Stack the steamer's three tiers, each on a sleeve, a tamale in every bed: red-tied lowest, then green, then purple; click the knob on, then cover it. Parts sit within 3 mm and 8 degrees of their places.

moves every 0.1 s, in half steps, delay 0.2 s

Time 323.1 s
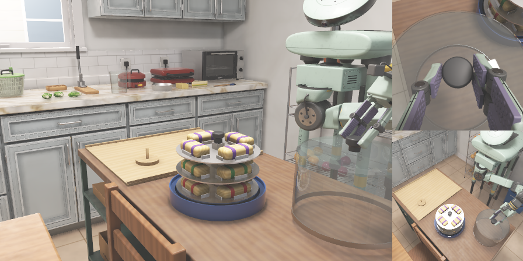C516 R589552434441579487478499597039e669556501

R493390504
R476398510
R459404519
R435420532e449456489
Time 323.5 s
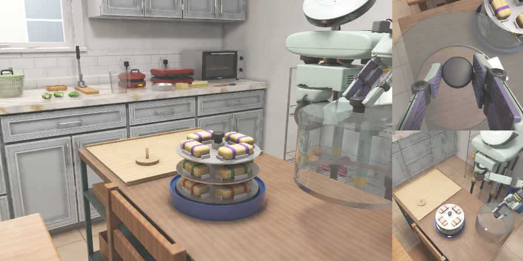C516 R588530434441579487478499598039e660541500

R418440538e446482478
R406464542e446498472
R401476546e449498478
R401480546e449496481
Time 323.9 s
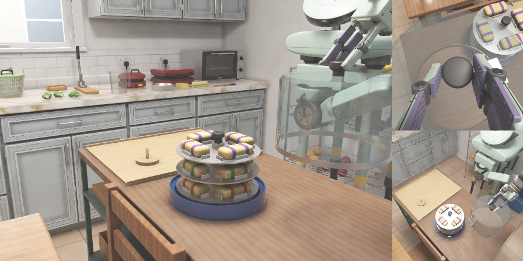C516 R575513440441579486477500597039e649531497

R399480549
R401482546e442486488
R400482548e439484491
R400480548
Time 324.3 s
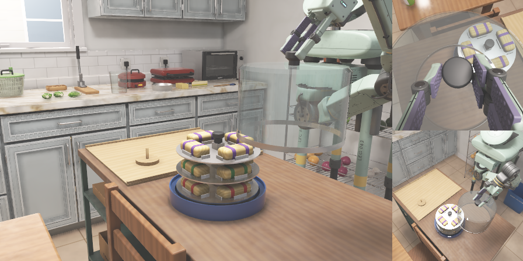C516 R553509450441579486477500597039e637529493

R400480548
R403482545
R406484545
R434504533
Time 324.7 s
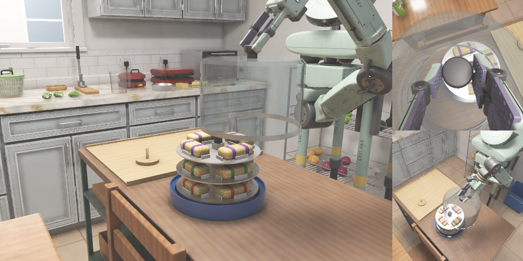C516 R532506460441579486477500597039e624524492

R463520517
R489518503
R499506501
hold
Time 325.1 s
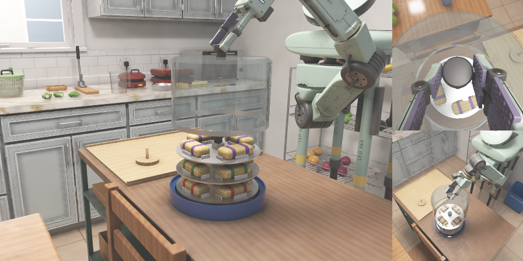C516 R516507467440579486477500597039e615522492

hold
hold
hold
R503496500
hold
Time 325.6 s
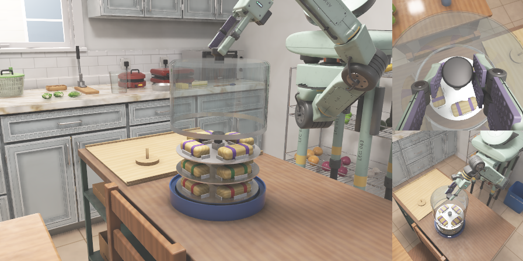C516 R516508467440579486478500597039e615523492

R503496500
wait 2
R503514500
R503536500
R503556500
R501566501
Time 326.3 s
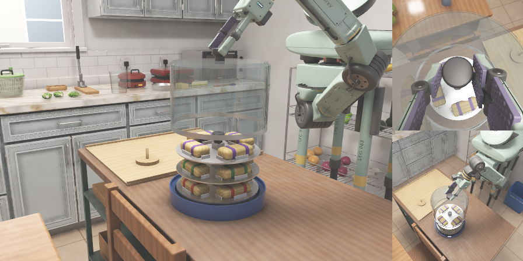C516 R516509467440579486478500597039e616524491

R501572501
R501574501
R503572500
R503570500
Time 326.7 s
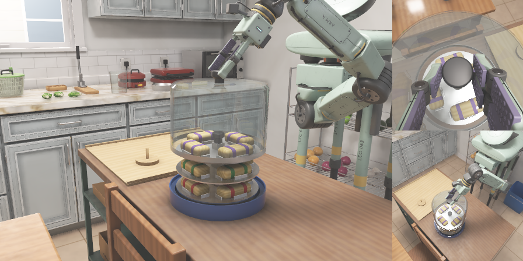C516 R516524467440579486477500597039e622532487

R501564501
R501556501
R503538500
R501522501
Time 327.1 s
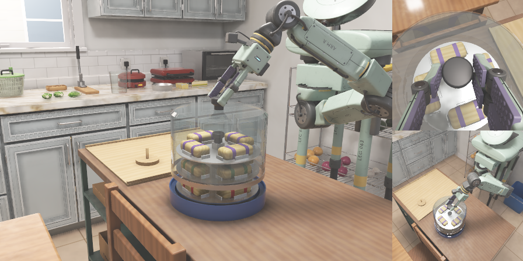C516 R516540467440579486477500597039e628542484

R501514501
R501514501
R503514500
R501512501e499516496
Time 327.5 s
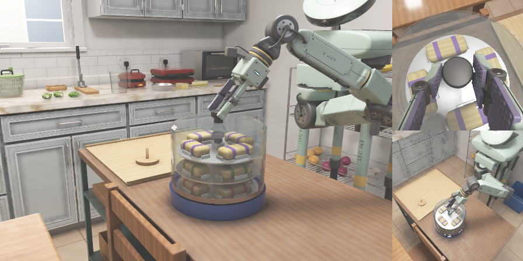C516 R516547467440579486478500597039e629546484

R501506501e500512497
hold
hold
R501496501
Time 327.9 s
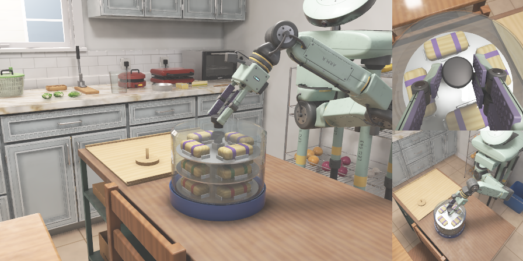C516 R516550467440579486478500597039e630548483

hold
R500496500
hold
R500500500500500500517
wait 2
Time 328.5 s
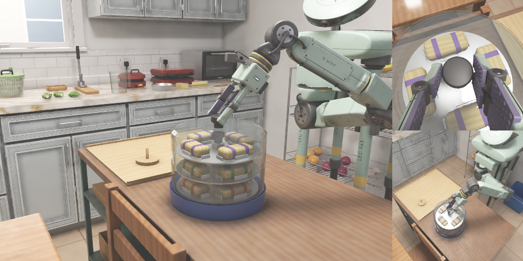C516 R516550467440579486478500597039e630548483

hold
hold
hold
R503494500
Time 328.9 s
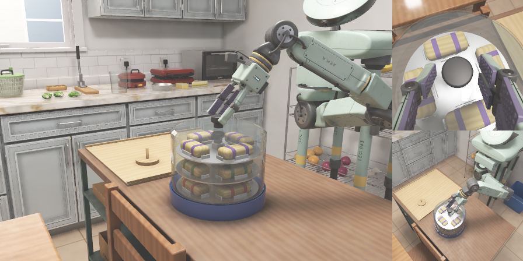C516 R516550467440579486478500597057e630548483

R510478501
R518462504
R524448507
R530436507
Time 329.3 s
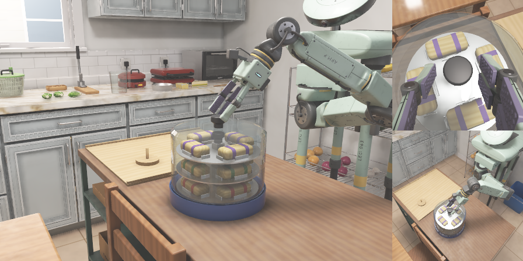C516 R518547467440579486477500597057e630547483

R535428510
R535430510
R530442507
R521458504
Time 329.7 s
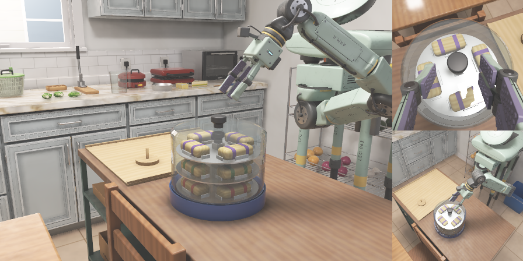C516 R524533469440579486478500597057e632541486

R510480501
hold
hold
hold
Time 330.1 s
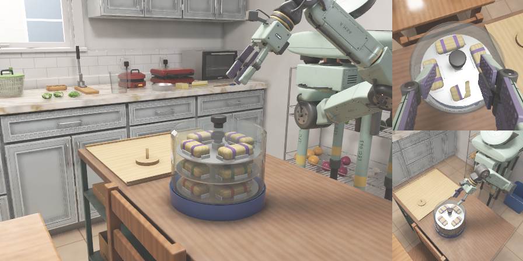C516 R528525470440579486478500597056e633536488

hold
hold
hold
hold
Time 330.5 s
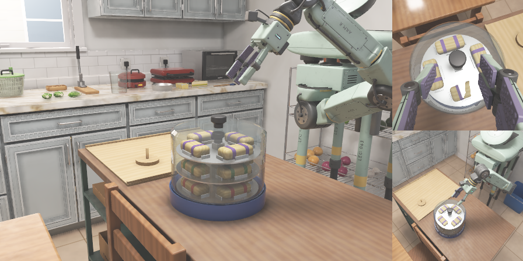C516 R528526470440579486478500597057e633536488

hold
hold
hold
hold
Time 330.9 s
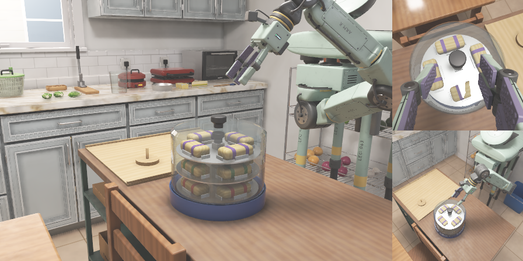C516 R528526470440579486478500597057e633536488

done
